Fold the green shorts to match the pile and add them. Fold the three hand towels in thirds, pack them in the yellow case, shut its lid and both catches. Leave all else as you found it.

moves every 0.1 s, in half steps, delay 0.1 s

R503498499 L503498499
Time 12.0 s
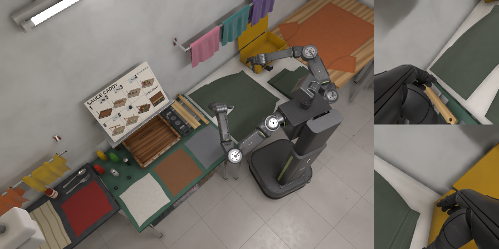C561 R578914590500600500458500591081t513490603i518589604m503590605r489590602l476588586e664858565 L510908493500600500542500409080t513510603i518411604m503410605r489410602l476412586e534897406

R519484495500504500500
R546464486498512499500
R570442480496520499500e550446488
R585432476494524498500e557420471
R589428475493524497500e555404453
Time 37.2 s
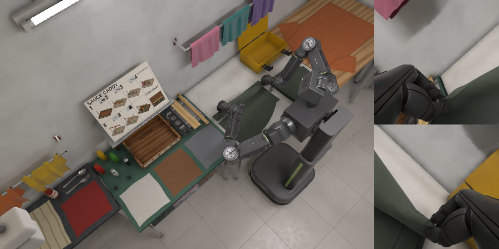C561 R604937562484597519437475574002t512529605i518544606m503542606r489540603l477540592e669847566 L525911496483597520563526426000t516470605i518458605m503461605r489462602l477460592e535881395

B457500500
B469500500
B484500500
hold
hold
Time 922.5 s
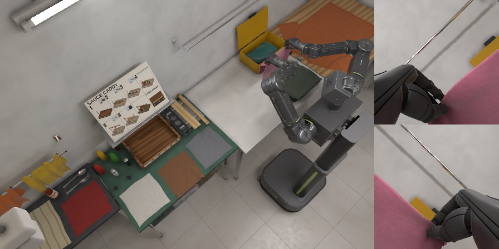C561 R628855580461580545448440561002t512532605i514546606m504546606r489540603l477540592e733840551 L597855552461580546552560439000t513471605i518457606m502461606r490462603l477460592e584801463

hold
hold
hold
hold
hold
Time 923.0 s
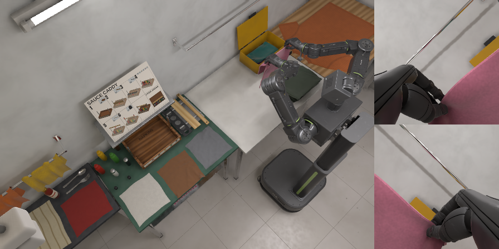C561 R628855580461580545448440561002t512532605i514546606m504546606r489540603l477540592e733840551 L597855552461580546552560439000t513471605i518457606m502461606r490462603l477460592e584801464

B504496500
B512489500
B521481500
R501504509500500500500 B529473500
B536466500
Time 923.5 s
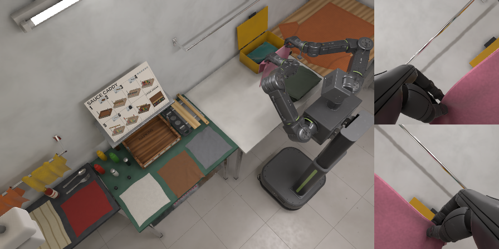C561 R628855587461580546448440561002t512532605i514546606m504546606r489540603l477540592e734840561 L597855559461580546552560439000t513471605i518457606m502461606r490462603l477460592e584801474

B541461500
B545457499
B548454499
B550453500
B550454500
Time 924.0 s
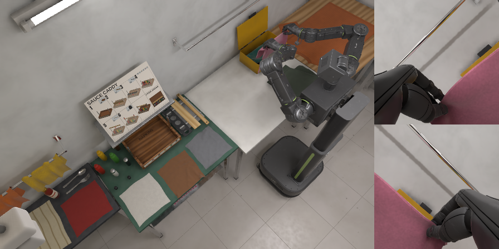C561 R631855619461580546448440561002t512532605i514546606m504546606r489540603l477540592e736840594 L599855592461580546552560439000t513471605i518457606m502461606r490462603l477460592e586801507

B548455500
B544459500
B538464500
B532470499
B525476500
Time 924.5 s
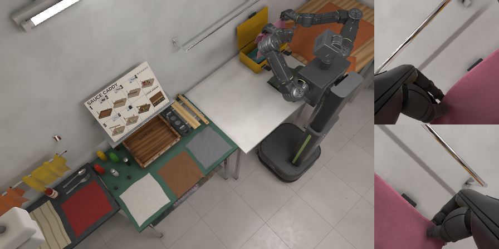C561 R632856651461580545448440561002t512532605i514546606m504546606r489540603l477540592e737840624 L600856624461580545552560439000t513471605i518457606m502461606r490462603l477460592e587800536

B517484500
B508492500
hold
hold
hold
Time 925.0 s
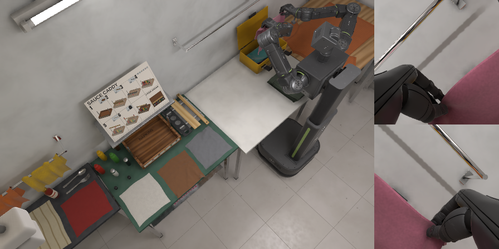C561 R632855659461580546448440561002t512532605i514546606m504546606r489540603l477540592e737840630 L601855632461580546552560439000t513471605i518457606m502461606r490462603l477460592e587800542

hold
hold
hold
hold
hold
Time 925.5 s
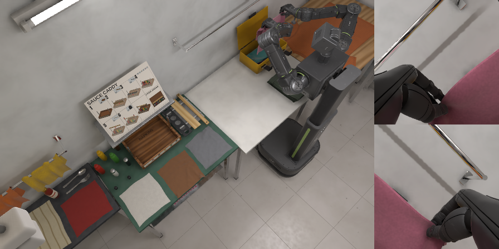C561 R632855660461580546448440561002t512532605i514546606m504546606r489540603l477540592e737840630 L601855632461580546552560439000t513471605i518457606m502461606r490462603l477460592e588801543

hold
hold
hold
hold
hold
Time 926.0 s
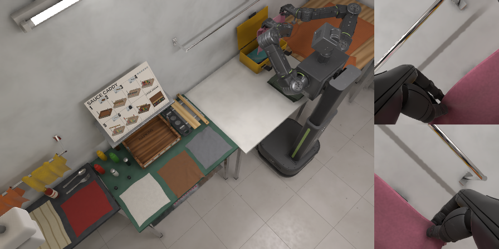C561 R632855659461580546448440561002t512532605i514546606m504546606r489540603l477540592e737840630 L601855632461580546552560439000t513471605i518457606m502461606r490462603l477460592e588801543

hold
hold
hold
hold
hold
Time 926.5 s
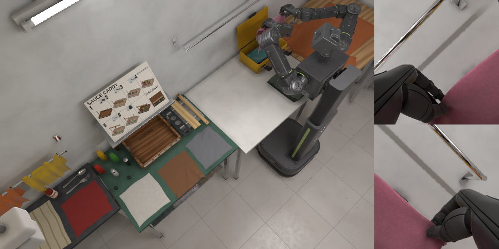C561 R632855659461580546448440561002t512532605i514546606m504546606r489540603l477540592e737840630 L601855632461580546552560439000t513471605i518457606m502461606r490462603l477460592e588801543

R487502510497500497500 L487502510497500497500
R474506522494500493500 L474508522493500495500
R463512533490500492500 L463512535492500493500
R459514538490500492500 L457514537490500492500
R461514538490500492500 L457512539491500490500e491522512
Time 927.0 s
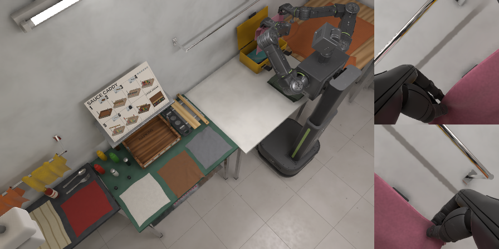C561 R628857663464583542446444563002t512532605i514546606m504546606r489540603l477540592e732839632 L597857636464583543554556437000t513472605i518457606m502461606r490462603l477460592e586804544

R464512537490500492500 L460512536491500490500
R469518531489500489500 L469518531489500489500
R473526526485500488500 L473526526487500489500
R476532523484500487500 L478534523484500487500e486544520
R479536522484500487500 L479536522484500487500e481552520
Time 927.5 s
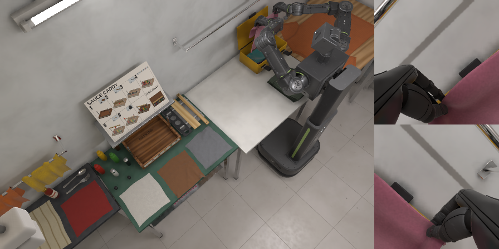C561 R621861670470589535442454568002t512532605i514545606m504546606r489540603l477540592e723838635 L590861643470589535558546433000t513472605i518457606m502461606r490462603l477460592e584809547

R479536522484500485500 L479536522484500485500
R481536520484500485500 L479536520484500485500
R485534516484500485500 L483534515484500485500
R491530507485500488500e465494506 L491532507485502488500
R494528504485500488500e475492503 L494530504485502488500
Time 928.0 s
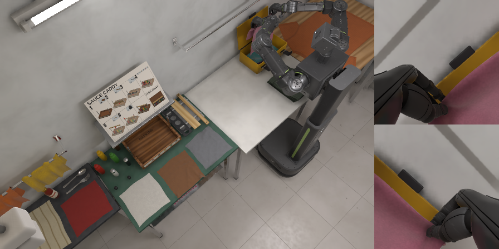C561 R618870675480595523438469572001t512532606i514545606m504546606r489540603l477540592e716837636 L586869648480595524562531428000t513472605i518457606m502462606r490462603l477460592e582818551

R495528502485500488500 L495528502485500488500
R495528502485500488500 L496530500485500488500
R495528502485500488500 L496528500487500489500
R498520499 L498520499491500490500
hold
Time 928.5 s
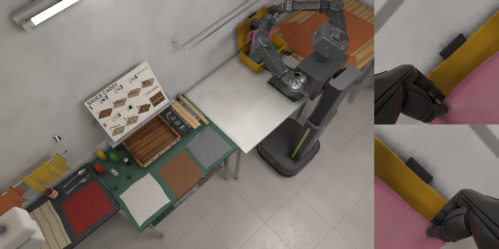C561 R617876676488598514436481575001t512532606i514545606m504545606r489540603l477540592e712837637 L585876648488598514564519425000t513472605i518458606m502462606r490462603l477460592e582822553

R501500496499502497500
L500498496500500500500
hold
hold
hold
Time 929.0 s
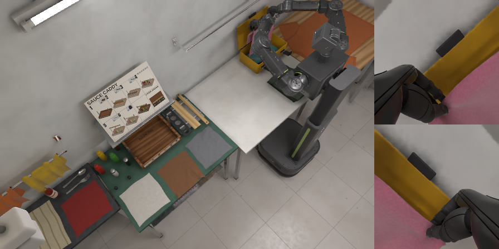C561 R617877676490599512436485575001t512532606i514545606m504545605r489540603l477540592e711837637 L585877648490599512564516425000t513472605i518458606m502462606r490462603l477460592e582823553

hold
hold
hold
hold
hold
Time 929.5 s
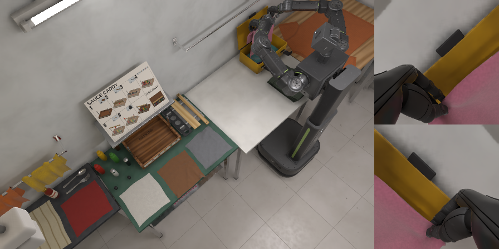C561 R617877676490599512436485575001t512532606i514545606m504545605r489540603l477540592e711837637 L585877649490599512564516425000t513472605i518458606m502462606r490462603l477460592e582823553

hold
hold
hold
hold
hold
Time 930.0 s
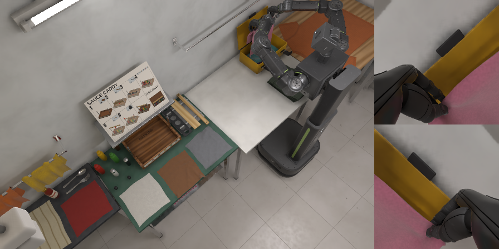C561 R617877676490599512436485575001t512532606i514545606m504545605r489540603l477540592e711837637 L585877649490599512564516425000t513472605i518458606m502462606r490462603l477460592e582823553

hold
hold
hold
hold
hold
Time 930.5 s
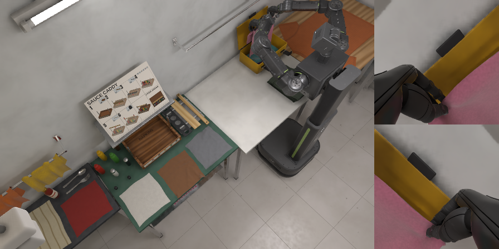C561 R617877676490599512436485575001t512532606i514545606m504545605r489540603l477540592e711837637 L585877649490599512564516425000t513472605i518458606m502462606r490462603l477460592e582823553

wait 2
R497500501502498501500 L497500501502500501500
R498500506503498503500 L498500506503500503500
R496502509505500504500 L496502509e504520510
R498500510505500504500 L496502509505500504500e501524509
R496502509505500504500 L496500509505500504500e501526509
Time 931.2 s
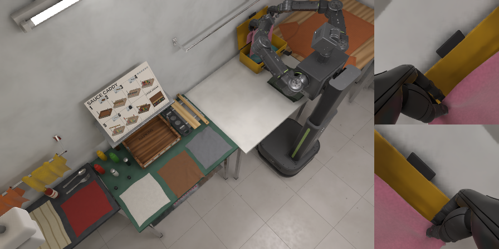C561 R616877677489598513436482575001t512532606i514545606m504545605r489540603l477540592e711837637 L584877650489598513564517425000t513472605i518458606m502462606r490462603l477460592e582825554

R496502509505500504500 L496502509505500504500e501528509
R496502511505500504500 L496500509505500504500e503524510
R496500511505500504500 L496502509505500504500e503526510
R496500509505500504500 L496502509505500504500e503524508
R496502509505500504500 L496502509505500504500e503524508
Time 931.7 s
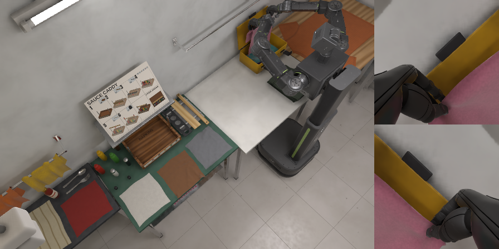C561 R616878680486598516436479574001t512532606i514545606m504545606r489540603l477540592e711838637 L584878653486598516563521426000t513472605i518458606m502462606r490462603l477460592e582829555

R498502506 L498504506e502522505
R499506502 L497506501504500501500e500522506
R501506498 L499508497e497522503
R501508498 L500508496e497522503
R500508496 L500508496e497524503
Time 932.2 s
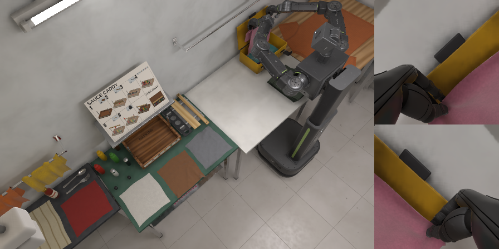C561 R615879682484597518437476574001t512532606i514545606m504545606r489540603l477540592e711839637 L583879655484597518563524426000t513472605i518458606m502462606r490462603l477460592e582834556

R500508496 L500508496e499522504
R500508496 L500508496e499522504
R500508496 L501508496e500520504
R500508496 L501510496e500522504
R501508496 L500510496e501514503
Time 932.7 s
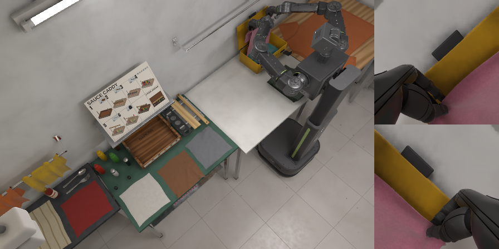C561 R615881682484597518437476574001t512532606i514545606m504546606r489540603l477540592e710840637 L583881655484597519563524426000t513472605i518458606m502462606r490462603l477460592e581837556

R506510490 L504510489e497512501
R511512483499500497500 L509512482498500499500e496504499
R516512476 L516512476e491506494
R517514474 L517514474496500499500e492502493
R517514474498500499500 L517514472
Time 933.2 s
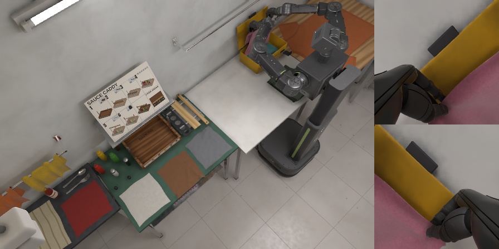C561 R617884679485597518437477574001t512532606i514545606m504545606r489540603l477540592e713841637 L585884652485597518563524426000t513472605i518458606m502462606r490462603l477460592e579838555

R518514477497500497500 L517514474497500497500
L512510481
R507504488
R502500494500500500500
hold
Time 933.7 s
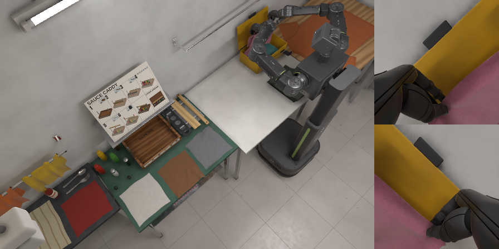C561 R619886676486598516436479574001t512532606i514545606m504545606r489540603l477540592e715842637 L587886649486598517563522426000t513472605i518458606m502462606r490462603l477460592e578839554

hold
R500498496
hold
hold
hold
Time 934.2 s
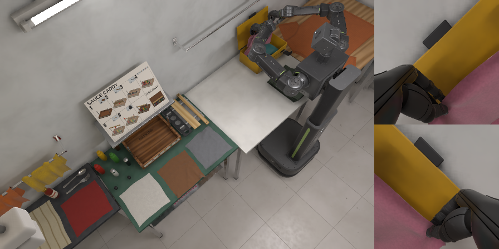C561 R619886676486598516436478574001t512532606i514545606m504545606r489540603l477540592e715842637 L588886649486598517564522426000t513472605i518458606m502462606r490462603l477460592e578839554

R497498497
L498498495
hold
R500500496
hold
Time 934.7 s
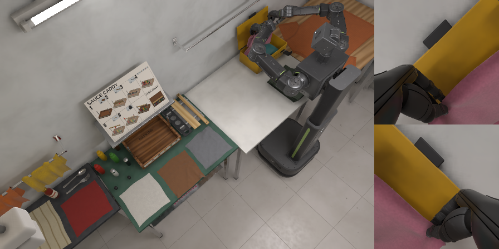C561 R619887676486598516436478574001t512532606i514545606m504545606r489540603l477540592e715842637 L587886649486598517564522426000t513472605i518458606m502462606r490462603l477460592e578839554

hold
hold
hold
hold
hold
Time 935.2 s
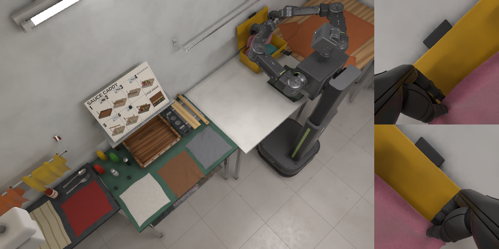C561 R619887676486598516436478574001t512532606i514545606m504545606r489540603l477540592e715842637 L587886649486598517564522426000t513472605i518458606m502462606r490462603l477460592e578839554

R506502490 L506504490
R512508481498500499500 L511510483498500499500
R518516475 L517518474
R520520471497500497500 L520522471
R521524469 L521524469499500497500
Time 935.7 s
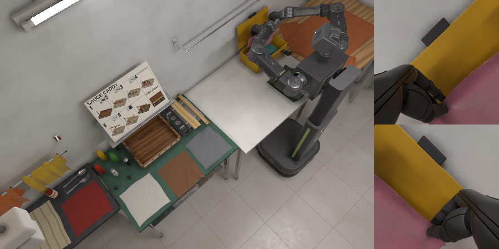C561 R621889674486598516436479574001t512532606i514545606m504545606r489540603l477540592e717843637 L589889646486598516564521426000t513472605i518458606m502462606r490462603l477460592e577840553

R521526469 L521526468
R521526468 L521526468497500497500
R521526468498500499500 L521526468
R521526468496500499500e514504497 L521526468e496508499
R521526468 L521526468498500499500e500496500
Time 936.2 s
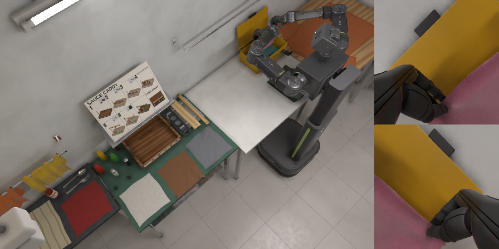C561 R626894668487598515436481575001t512532606i514545606m504545606r489540603l477540592e722845636 L594894641488598515564519425000t513472605i518458606m502462606r490462603l477460592e574842552

R521526468 L521528469496500499500e504486501
R521526469499500497500 L521526469e504488501
R521526469499500497500 L521526469e500500500
R520524471497500497500 L521524469499500497500e498506499
R520522471 L518522471e500498500
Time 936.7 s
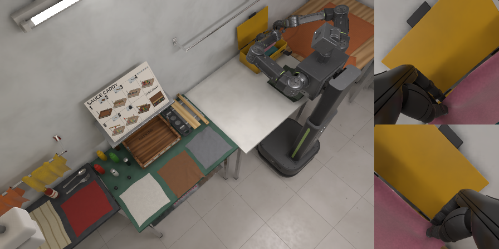C561 R630900662489598513436482575001t512532606i514545606m504545606r489540603l477540592e725847635 L598900635488598514564518425000t513472605i518458606m502462606r490462603l477460592e574840552

R520522471 L518522471497500497500e506484502
R520522471498500499500 L517522472e509486506
R520522471 L520522471
R519522473499500497500 L520522471498500499500
R517522472499500497500 L520522471498500499500
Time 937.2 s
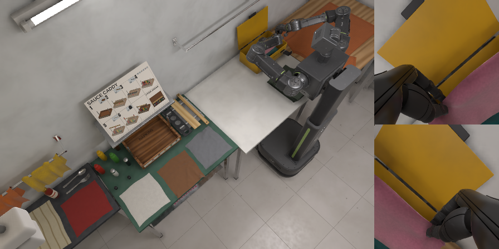C561 R634905657489599512436484575001t512532606i514545606m504545605r489540603l477540592e729849634 L602905629490599512564516425000t513472605i518458606m502462606r490462603l477460592e575839552

R518522471 L520522471
R520522471496500499500 L520522471496500499500e507498505
R520522471 L520522471e510488506
R519522473 L517522472e510488506
R513514479 L512514481e509494506
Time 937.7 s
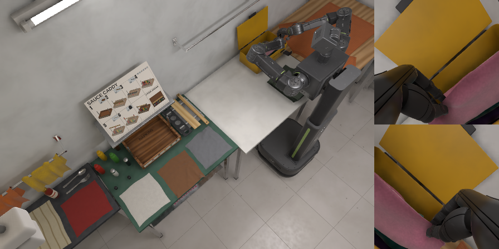C561 R638910652491599511436486575001t512532606i514545606m504545605r489540603l477540592e731850633 L606910625490599511564515425000t513472605i518458606m502462606r490462603l477460592e576839553

R506506490
hold
L500500496
hold
hold
L499498497501500498500
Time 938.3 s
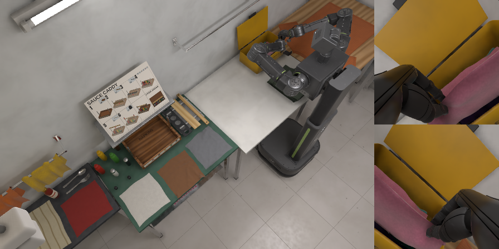C561 R640912650491599510436486575001t512532606i514545606m504545605r489540603l477540592e732851632 L608912623491599511564514425000t513472605i518458606m502462606r490462603l477460592e577838553

R499498497
R495500502 L494500504
R488504508499500497500 L490504509
R484506513 L483506515498500499500
R483506517 L483506517
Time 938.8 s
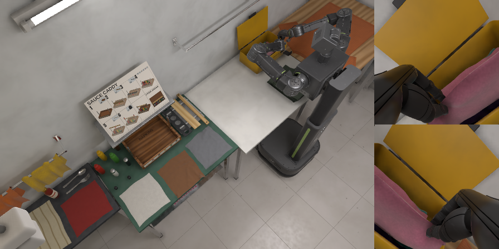C561 R638912651492599510435487575001t512532606i514545606m504545605r489540603l477540592e730851633 L606912624491599511564514425000t513472605i518458606m502462606r490462603l477460592e576839553

R483504517 L481504516498500499500
R483504517 L483504517
R480508518498500499500 L480508518499500497500
R479512520 L479512520
R478516523499500497500 L479516522e508512507
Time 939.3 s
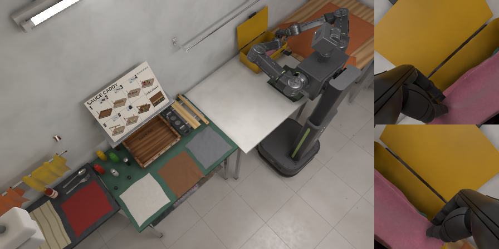C561 R634914655492599509435488575001t512532606i514545606m504545605r489540603l477540592e726852635 L602914628493599509564512424000t513472605i518458605m502462606r490462603l477460592e576841553

R476516523e466498510 L477516521498500499500
R478516523498500499500e467502508 L479516522
R479514522498500499500e467498508 L477516521
R479516522e467508506 L477516521499500497500
R477516521499500497500e467508506 L477518521
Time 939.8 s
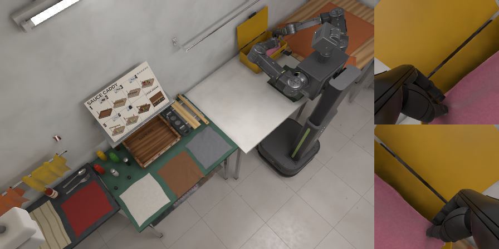C561 R630918660493600507435490575001t512532606i514545606m504545605r489540603l477540592e721852636 L598918633493599508564510424000t513472605i518458605m502462606r490462603l477460592e578843554

R477516521e467506506 L476516523
R477516521 L479518522
R481518520498500499500 L479518520498500499500
R482518519 L482520519
R484522517499500497500 L483520517499500497500
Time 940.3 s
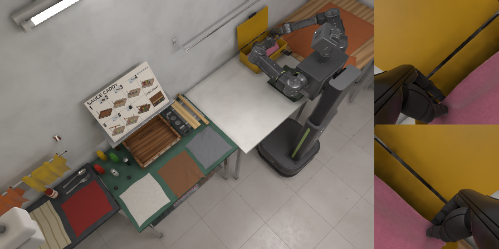C561 R625922666495600506435492576001t512531606i514545606m504545605r489540603l477540592e714853637 L593922639494600506565508424000t513472605i518458605m502462606r490462603l477460592e579848556

R483522515 L485522516499500497500e510534506
R485522516499502497500 L485522516499500497500e509540504
R483522515 L485524516e510542502
R484522517498500499500 L483524515498500499500e515540506
R483522515498500499500 L483522515e516536504
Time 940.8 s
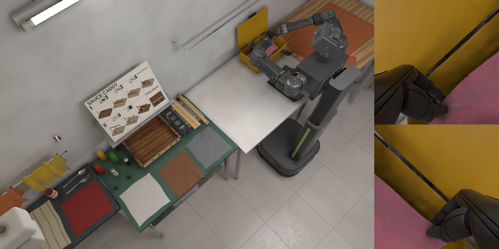C561 R622927669496600505435494576001t512531606i514545606m504545605r489540603l477540592e709855637 L590927642496600505565506424000t513472605i518458605m502462606r490462603l477460592e581853556

R486522514 L486522514e517536505
R487522510 L487522510501500498500e514536503
R490522509 L490520509e513536501
R490520509 L491520507e514536501
R492520510 L490520509e518534503
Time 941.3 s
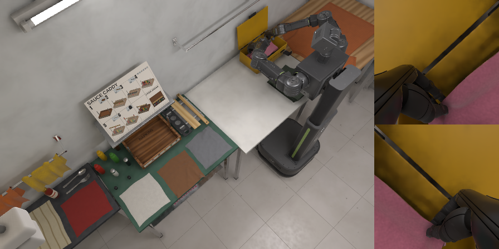C561 R619932673496600504435495576001t512531606i514545606m504545605r489540603l477540592e703858637 L587932646497600504565505424000t513472605i518458605m502462606r490462603l477460592e584862557

R493520508 L491520507e519532506
R494514504 L492516503
hold
hold
hold
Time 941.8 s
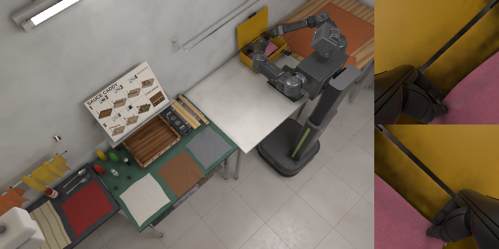C561 R618935674496600504435495576001t512531606i514545606m504545605r489540603l477540592e701860637 L586935647497600504565505424000t513472605i518458605m502462606r490462603l477460592e586866557

hold
Rt503523490i502487495m500495497r500500499l500502500 Lt502478492i498512495m502504497r499498500l499498500
Rt502510496i503497498m500503499r499507500l498507501 L501498498t501489496i499501498m501495499r498488502l498493501e505510498
R499496497t501494499i502510500m500511500r499515500l499515501 L501496498t500503499i500488500m500483500r499483500l499485501e505514498
Rt500489499i502515500m500512500r500516501l500519500 Lt500508500i500484500m500482500r500483499l500484500e505516498
R499496497t500487499i502513499m500511500r501510499l501513499 L499496497501500503500t500510500i500485499m500484500r501490499
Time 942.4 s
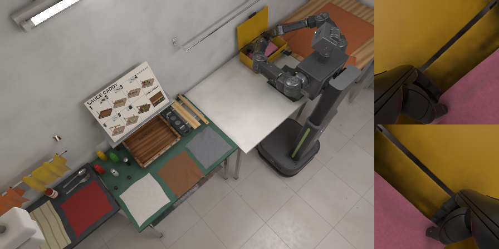C561 R618935674496600504435495576014t513527605i516553606m503554605r488553603l476554593e701859637 L586935647497600504565505424014t513474604i518448606m503448605r489447603l475447593e586867557

Rt500491500i501506499m500505500r501507499l501506499 Li500491499m501493500r501494499l501493499
R499496497502500501500t500497500l501503499 L499496497t500502500i500498500l501496500e503514497
Ri500499500 L499496497r500499500l501497500e502516494
R498496499 Li500502500e503516497
L497496497502500501500
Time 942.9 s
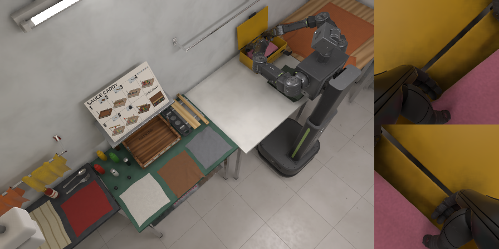C561 R618935674496600505435494576027t513519604i518559605m503559605r489560602l477561592e701860637 L586935647496600505565506424027t512480605i517440605m504442605r489441602l477439592e586869556

R500496500 Li500501500m499500500e503512497
Rm500501501
R498496499502500501500 Lm499499500e505516498
L498498499
hold
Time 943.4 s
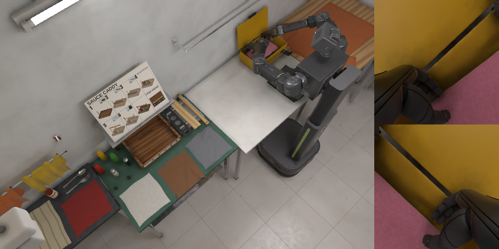C561 R618934675496600505435493576026t513520604i518559605m503558606r489560602l477561591e701860637 L586934647496600505565507424026t512480605i517441605m503442605r489441602l477439592e586872555

Rm500502500
L499498497m500498500
hold
Rm500503500 Lm501497500
hold
R499492497 L499492497
R499480497 L501480498502500501500m500497501
R501470498m500503500 L501470498m500497501
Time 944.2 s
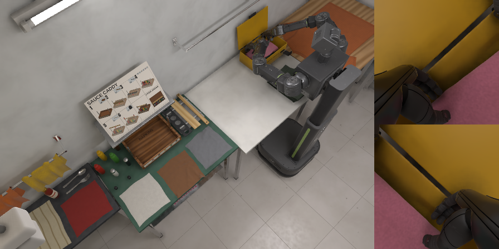C561 R617933675495600506435493576027t513520604i518559605m503560605r489560602l477561591e701859637 L585933647495600506565507424027t512480605i517441605m504440605r489441602l477439592e585871555

R501464498502500501500m500501500 L501464498m500499500
R501462496m500499500 L500462496502500501500m500501500
R502460494m500498500 L500460494m500502500
R506456490502500501500 L506456490
R515450478 L515450478502500501500
